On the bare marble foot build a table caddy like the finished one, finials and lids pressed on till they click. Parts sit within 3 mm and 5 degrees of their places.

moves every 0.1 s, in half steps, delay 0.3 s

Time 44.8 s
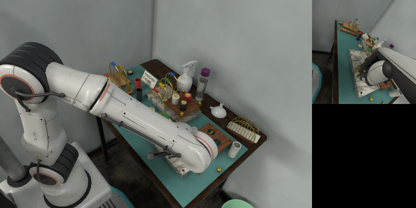C543 R530672363498599511498489599000t521554677i535576679m508576678r486561580l469559572e446566338

R527520485498504496500
R508520496
R500512500
hold
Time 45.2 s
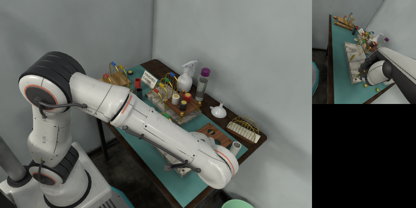C543 R540675356499599511503489599000t521554677i535576679m508576678r486561580l469559572e455568335

Rt502510497
Rt502508497i498493497m500496498
hold
hold
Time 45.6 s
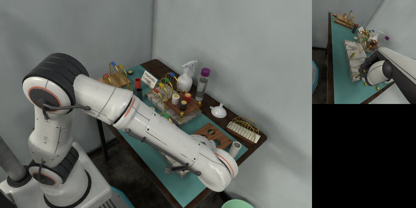C543 R540677356500599510503490599000t521554677i535576679m508576678r486561580l469559572e456569335

R498498503m500497499
hold
hold
hold
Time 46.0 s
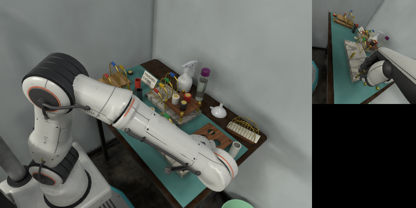C543 R540677357500599510503490599001t521553676i535576678m509576677r486561580l469559572e456569335

hold
hold
hold
R496502499
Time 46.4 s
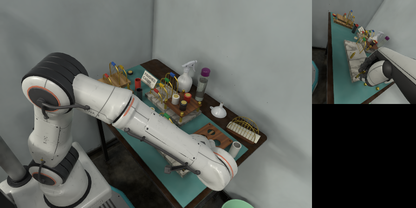C543 R540677357500599510503490599001t521553676i535576678m509576678r486561580l469559572e455569335

R496504499500500497500
R496504499
hold
R498502499498500499500
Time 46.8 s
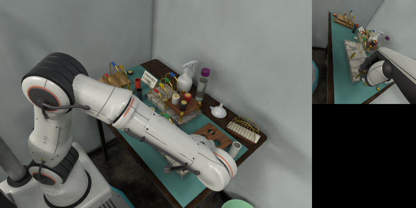C543 R540678357501599510503490599001t521553676i535576678m509576678r486561580l469559572e455568335

R498504499
R499506502
R500508500
hold
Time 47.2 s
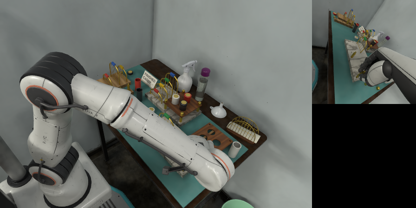C543 R539678356502600510503490600001t521553676i535576678m509576678r486561580l469559572e455568335

hold
R497498500
hold
hold
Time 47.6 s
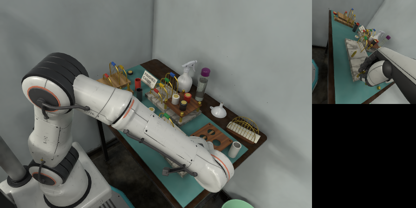C543 R540680356502600510502490600001t521554676i535576678m509576678r486561580l469559572e455569335

R500506500t502507498i498495498
R500514500t502506499m500498499r500500501l501500501
R497514500i498495499r500499502l501500502
R497510500t500506499i499496499m500499499r500499502l501499502
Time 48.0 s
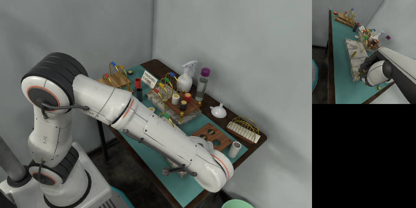C543 R540680356502600510502490600001t522553676i535576678m509576678r486561580l469559572e456569335

Rr500499502l501499502
Rt500507498i498495498
Ri498495498
hold
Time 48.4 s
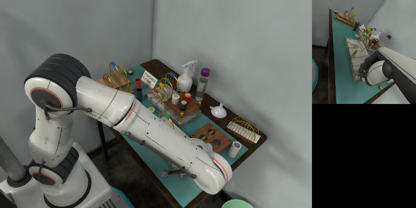C543 R539682356502600510503490600001t521553677i535576679m509576677r486560582l470558574e457569335

Rt501504499i499496499
Rt500501500i500499500m500499500
Rt500499500i500501500m500501500
R499498502t500499500
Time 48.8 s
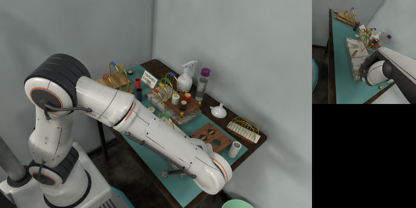C543 R539683356502600510503490600001t521554677i534577679m509577678r486560583l470558575e457569335

R500498503t500498500i500502500m500502500
Rt500497500i500502500m500503500
R499498502t500494499i500507499m500507500r500499502l500499501
Rt500490500i499512499m500512500r500498506l501498504
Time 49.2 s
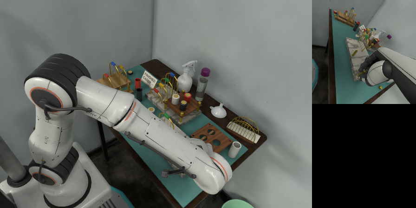C543 R539682357502600509502490600005t521552677i535579679m509578678r486560583l470558575e457569335

Rt500492500i499511499m500511500r500498507l501497504
Rr500499506l501498504
Ri500502500
R500490500r500500503l500500503
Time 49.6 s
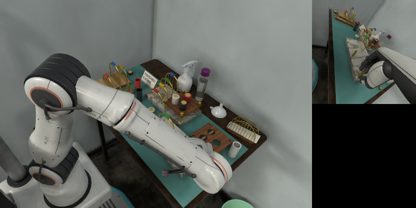C543 R539682357502600510502490600026t521542677i534590678m509590677r486557588l470556579e457569335

R500476500
R499458502l500500502
R497444500r500500501l500501502
R490446513500498500500
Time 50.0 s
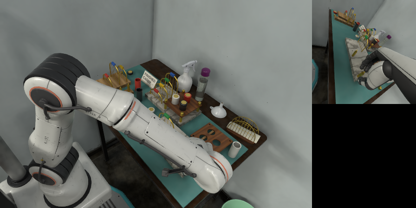C543 R540680357502600510503490600029t521541677i534592678m509592678r486557593l470555582e455569335

R478464534500496500500
R463482557499494502500
R449488575500494503500
R442490584502494501500
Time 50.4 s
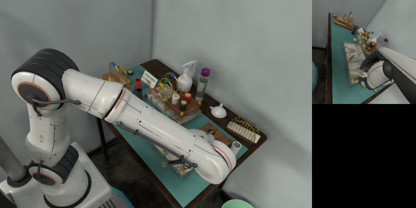C543 R537670360502600510501490600029t521541677i534592678m509592678r486557594l470555584e449567337

R440490590502492501500
R442492587502492501500
R442494587502492501500
R442494587502492501500
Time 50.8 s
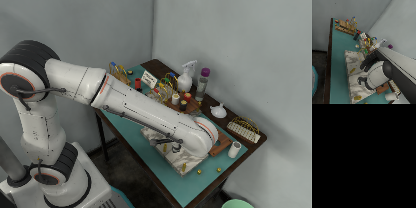C543 R526668378501600509496491600029t521541677i534592678m509592678r486557594l470556584e439565341

R441494588503492502500
R441496588503492502500
R442498587503492500500
R442496587503492500500
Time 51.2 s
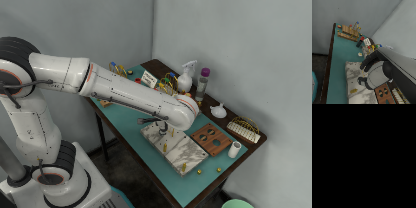C543 R513667397499600508490492599029t521541677i534592678m509592678r486557594l470556584e430564341

R441496588503492502500
R442498587503492502500
R443498590504494501500
R443498585504494501500
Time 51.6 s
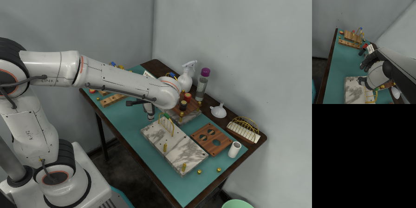C543 R501667416498600508484492598029t521541677i534592678m509592678r486557594l470556584e427564340

R442500587504492501500
R444502588504492501500
R444500588503492502500
R444500588503492502500
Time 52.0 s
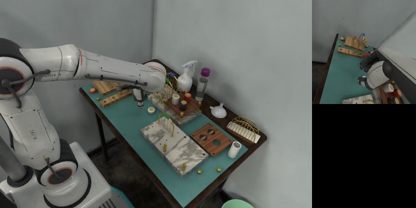C543 R488667435497600508479492597029t521541677i534592678m509592678r486557594l470556584e428564341

R443502590504492501500
R445504584504494501500
R447506581502494501500
R457508568502494501500
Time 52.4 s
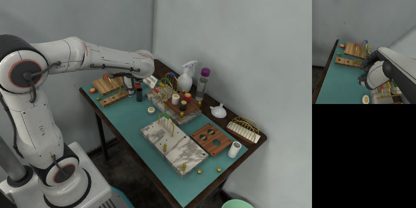C543 R476667454496600507473492596029t521541677i534592678m509592678r486557594l470556584e433564346

R466512553504496501500
R478518534
R492520514
R500516500
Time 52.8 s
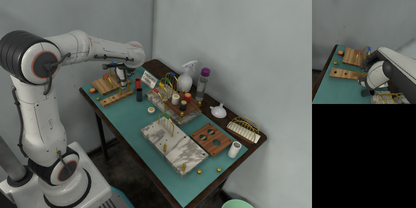C543 R466669469495600506469492595029t521541677i534592678m509592678r486557594l470556584e437566354

R502508497
hold
hold
hold
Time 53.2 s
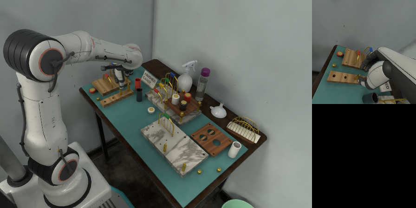C543 R465673471495600508469491595029t521541677i534592678m509592678r486557594l470556584e437566356

hold
hold
R501498496
hold
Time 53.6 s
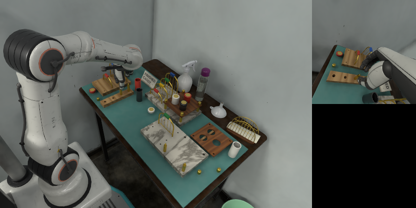C543 R465673471495600508469491595029t521541677i534592678m509592678r486557594l470556584e438566356

hold
hold
hold
hold
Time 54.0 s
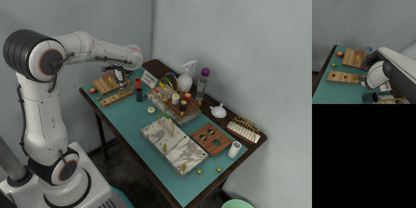C543 R465673471495600508469491595029t521541677i534592678m509592678r486557594l470556584e437566356

hold
R502506497500498500500t500502499
R504514498502498501500t501506499i500498500m500498500r500500498l501500499
R503526500t500502500i500499500m501500500r499500500l501500500
